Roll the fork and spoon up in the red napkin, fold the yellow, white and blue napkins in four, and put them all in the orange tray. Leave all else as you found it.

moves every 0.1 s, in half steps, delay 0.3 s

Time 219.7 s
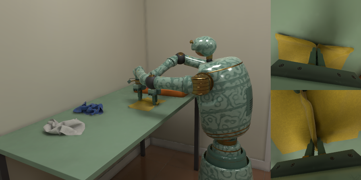C514 R532634673499600499559501581011e586556715 L506630694500600500560500580003e525580624

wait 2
R503504499
R503502499
R503498499 L500498500
R504492499 L503496499
R505486497 L503492499
R505482497 L503488499
R503476497 L503482497
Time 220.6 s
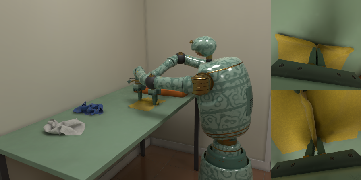C514 R532633673499600500559501581009e587555715 L506630694500600500560500580003e525580624

R505470497 L505476497
R506464495 L506468495
R506464495 L508468496
R505478497 L505478497
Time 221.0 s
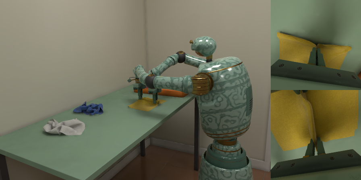C514 R533629673499600500559501581009e588552715 L506626694500600500559500580003e524578623

R503490499
hold
L500500500
R503498499 L501496498
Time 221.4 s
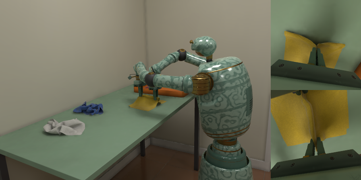C514 R533624672499600500559501581009e589549715 L507622693500600500560500580003e524576623

R506486495 L506486495
R511472493 L511474493
R514466490 L513466492
R515464492 L513464492
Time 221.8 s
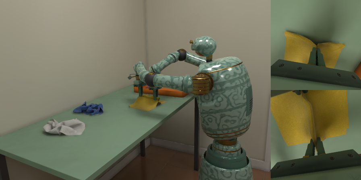C514 R534623672500600500559501581009e589549715 L507621693500600500560500580003e524575623

R515466492 L513466492
R513466492 L513468492
R513466492 L515466492
R513466492 L513468492
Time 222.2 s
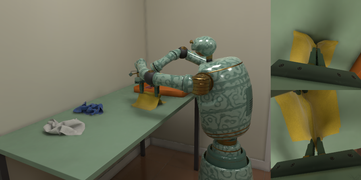C514 R537615670499600500559501581009e592544715 L510613691500600500560500580003e523571621

R508478494 L508480496
Re504490495 L503494499
hold
hold
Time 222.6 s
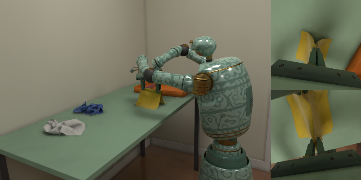C514 R539610669499600500559501581009e594540714 L512608690500600500560500580003e522568619

hold
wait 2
R508480496 L508478494
R513458492 L513458492
R516450490 L516448490
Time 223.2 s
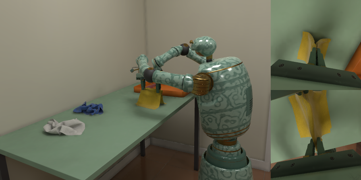C514 R538610669500600500559501581009e594539714 L512608690500600500560500580003e522568619

R515456492 L515456492
R510462495 L510462495
R508464494 L508464496
R506468495 L505468497
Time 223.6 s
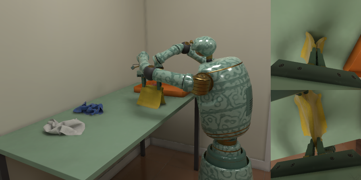C514 R541601667499600500559501581009e597534713 L515599688500600500560500580003e522562618

R504472499 L503472497500498500500
R505478506500492500500 L499478497500492500500
R507480513502484501500 L496480499501484503500
R507482517502480501500 L494482498501480503500
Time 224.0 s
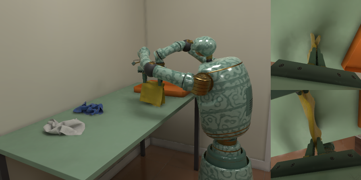C514 R542595667500600500559501581009e599531712 L516593688500600500559500581003e524557618

R509482519501478503500 L495482496501478503500
R508482521501476503500 L493482496501476503500
R507482523502476501500 L493482496501474503500
R507484525502474501500 L495482496501474503500
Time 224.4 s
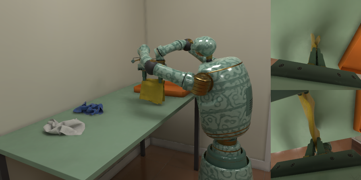C514 R543591670499600500550500587009e601531715 L515589687499600501550500587003e525554618

R507482525504472501500 L495482496504472501500
R506482527504472501500 L495482496504472501500
R504482528504470501500 L495482494503470503500
R504486528501470503500 L498486493503470503500
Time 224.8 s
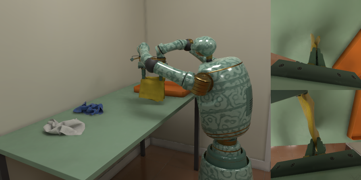C514 R544588675497600501532500595009e603531719 L514586687497600501533500595003e525551617

R505488531504468501500 L498488493503468503500e502480488
R502492532504468501500 L498492493501468503500e504482489
R501494532504468501500 L500492494504468501500e502482486
R501494532504468501500 L502494494504468501500
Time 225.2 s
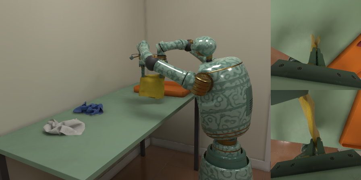C514 R545585681495600502511498599009e606533724 L513583686495600503511497599003e525547614

R499494531504468501500 L502492492504466501500
R499492531506468502500 L504492493503466503500
R497492530506468502500 L506492494504468501500
R495494530504468501500 L506494495504468501500
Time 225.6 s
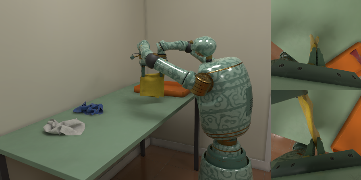C514 R545583689493600504484495599009e607537728 L513581684493600504484495599003e526544612

R492494531504468499500 L506494495506468502500
R494494532506468500500 L508494496506468502500
R494494527506468502500 L508494494504468501500
R492496527506470502500 L510496495504468501500
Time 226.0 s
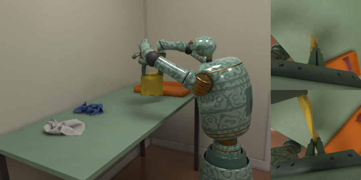C514 R543582695491599505461492592009e608541732 L514580683491599506461491592003e526541609

R492498527506470500500 L511498497504470501500
R490498524506472500500 L511498499506472500500
R491498522504472499500 L511496499506472500500
R491498520504474501500 L511498499504472501500
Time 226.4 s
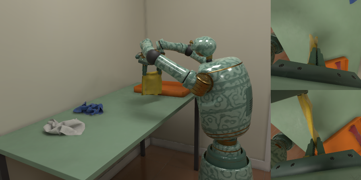C514 R542581701489599507444488582009e608544734 L515580683489599507444488582003e527538607

R490498520504474501500 L513498500504474501500
R490498518506476500500 L513498500504476499500
R491498516504478499500 L511498499504478499500
R491498514504480499500 L511498499504480499500
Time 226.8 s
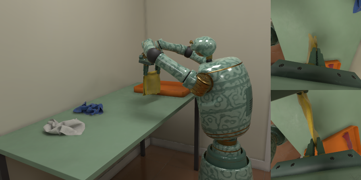C514 R540581705487599508428485568009e607548736 L517580683487599508428485568003e528535606

R494498513504482501500 L510498501502482501500
R496498507 L506498500502490501500
hold
R501498498
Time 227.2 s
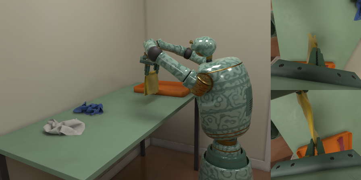C514 R537581709486599509418483555003e606550736 L519579683486599509418483555003e529533606

hold
hold
hold
hold
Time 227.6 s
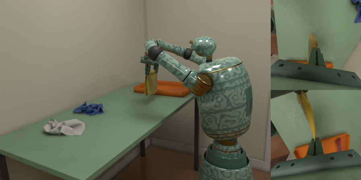C514 R537581709485598509417483553003e606550736 L520579683485598510417482553003e529533605

hold
hold
hold
hold
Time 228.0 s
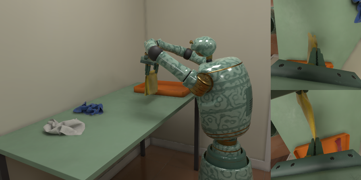C514 R537581709485598509417483553003e606550736 L520579683485598510417482553003e529533605

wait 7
B500498500
B501491500
B503480500
B505469501
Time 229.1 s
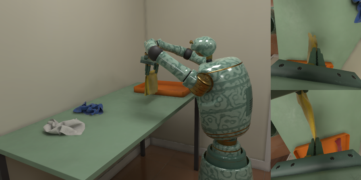C514 R537581710485598509417483553003e606550736 L520579683485598510417482553003e530533606

B506459501
B506451501
B507444501
B509439502
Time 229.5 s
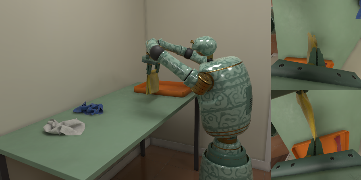C514 R542581720485598509417483553003e611550747 L525579694485598510417482553003e534533616

B510434502
L499500502 B509431501
B509432501
B509433501
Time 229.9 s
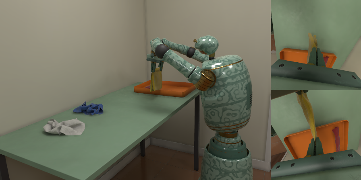C514 R552581743485598509417483553003e621550770 L535579716485598510417482552003e545533639

B509435502
B509438502
B508445501
B506453500
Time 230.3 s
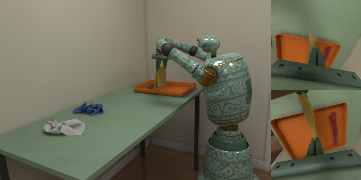C514 R564581769485598509416483552003e633550796 L547579742485598510416482552003e557533665

B505462501
B504471501
B503480501
hold
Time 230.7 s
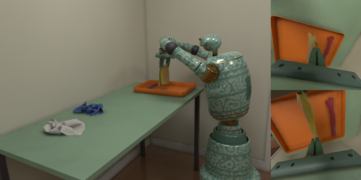C514 R572581788485598509416483552003e641550815 L555579761485598509416482552003e566533684

hold
hold
hold
hold
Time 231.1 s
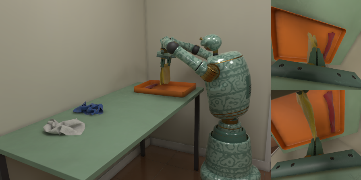C514 R574581792485598509416483552003e643550820 L557579766485598509416482552003e568533688

hold
hold
hold
hold
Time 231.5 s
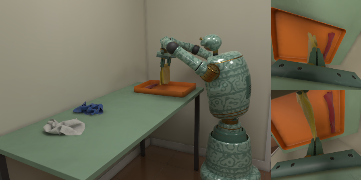C514 R574581792485598509416483552003e643550820 L557579765485598509416482552003e568533688

R491500516503500505500 L491500516503500505500
R480502531507500511500 L480502531505500510500
R477504541509500511500 L475504538507500513500
R477506539509502511500 L475506538508502513500
